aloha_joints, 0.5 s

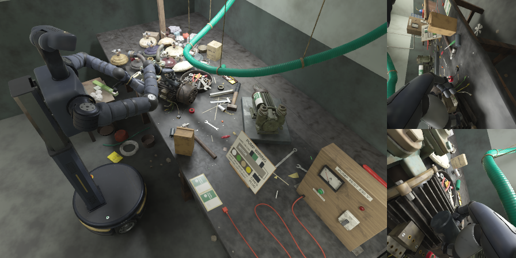R joints 70 -5 -75 65 20 -80 32, 652 81 934, 25 -41 -88, 89 45 4, 37, tips 14 18 124, 23 70 125, 5 71 124, -10 43 56, -22 42 51. L joints 47 56 -70 128 32 -47 -12, 483 129 892, 61 13 -78, -21 98 0, 40, tips 15 -19 124, 24 -74 125, 6 -74 125, -10 -40 66, -21 -39 59. Torso joints 690. Base. Camera 33 -1117 1932, 37 57 -73, 83 -55 0
[0.818, 0.978, -1.216, 2.229, 0.550, -0.829, -0.216, 0.41, 0.015, -0.019, 0.124, 0.024, -0.074, 0.125, 0.006, -0.074, 0.125, -0.010, -0.040, 0.066, -0.021, -0.039, 0.059, 1.222, -0.093, -1.313, 1.136, 0.351, -1.394, 0.561, 0.39, 0.014, 0.018, 0.124, 0.023, 0.070, 0.125, 0.005, 0.071, 0.124, -0.010, 0.043, 0.056, -0.022, 0.042, 0.051, 0.690, 0.000, 0.000, 0.000]

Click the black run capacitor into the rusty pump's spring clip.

[0.819, 0.979, -1.216, 2.228, 0.553, -0.827, -0.218, 0.42, 0.015, -0.020, 0.124, 0.024, -0.074, 0.125, 0.006, -0.074, 0.125, -0.010, -0.040, 0.067, -0.021, -0.039, 0.059, 1.224, -0.095, -1.313, 1.138, 0.347, -1.398, 0.564, 0.23, 0.018, 0.054, 0.113, 0.021, 0.053, 0.120, 0.006, 0.055, 0.119, -0.011, 0.043, 0.056, -0.021, 0.041, 0.052, 0.690, 0.000, 0.000, 0.000]
